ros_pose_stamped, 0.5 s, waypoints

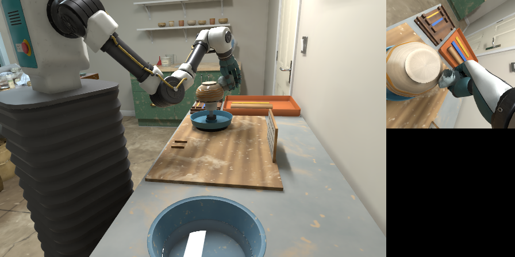R 528 -374 189, -3 -33 -94, 87 45 -18, 0, tips 15 47 121, 23 59 125, 4 56 125, -13 51 122, -28 54 109. Base. Camera -405 -890 412, 73 58 -36, 60 -80 -5
pose: {position: {x: 0.5282, y: -0.3744, z: 0.1888}, orientation: {x: 0.503, y: 0.848, z: -0.151, w: 0.070}}
gripper: {position: 0.0000}
thumb: {thumb_x: 0.0152, thumb_y: 0.0466, thumb_z: 0.1210}
index: {index_x: 0.0226, index_y: 0.0587, index_z: 0.1254}
middle: {middle_x: 0.0042, middle_y: 0.0559, middle_z: 0.1251}
ring: {ring_x: -0.0127, ring_y: 0.0514, ring_z: 0.1219}
little: {little_x: -0.0279, little_y: 0.0537, little_z: 0.1093}
base: {forward: 0.0000, left: 0.0000, turn_left: 0.000}

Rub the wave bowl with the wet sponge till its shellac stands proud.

pose: {position: {x: 0.4914, y: -0.3894, z: 0.1943}, orientation: {x: 0.575, y: 0.799, z: -0.164, w: 0.070}}
thumb: {thumb_x: 0.0182, thumb_y: 0.0667, thumb_z: 0.1108}
index: {index_x: 0.0202, index_y: 0.0413, index_z: 0.1184}
middle: {middle_x: 0.0047, middle_y: 0.0490, middle_z: 0.1212}
base: {forward: 0.0000, left: 0.0001, turn_left: 0.000}
